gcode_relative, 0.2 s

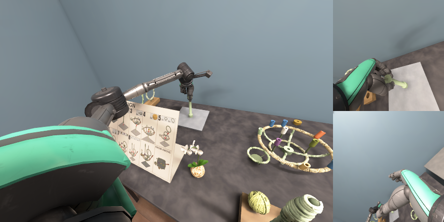R 470 -223 535, 12 99 4, 99 -12 -5, 96, tips 15 -12 123, 21 106 124, 4 106 125, -13 107 122, -28 104 102. L 634 471 155, -1 0 -100, -77 -64 1, 8, tips 17 -33 124, 23 -57 124, 6 -57 124, -10 -40 61, -21 -40 55. Base. Head 48 28. Camera 150 68 522, 48 66 -57, 73 -67 -15

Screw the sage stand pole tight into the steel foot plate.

T2 G91 G1 X-0.4 Y-1.4 Z0.7 A0.0 B0.0 C-21.2 S0.0
T2 M100 (ring) 0.0 0.0 -1.5
T2 M100 (little) -0.6 0.3 -1.8
